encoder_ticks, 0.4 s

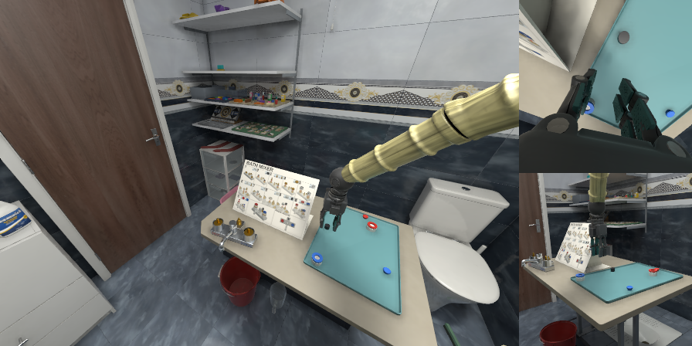R joints 141 28 11 113 -49 -38 52, 681 -305 127, 1 1 -100, -33 -94 -1, 41. Torso joints 631. Base. Camera 140 -1 703, 86 0 -51, 0 -100 0
3649,2364,2178,3333,1488,1610,2645,41,631,0,0,2048

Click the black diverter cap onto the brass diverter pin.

3562,2379,2200,3192,1515,1568,2574,41,631,0,0,2048
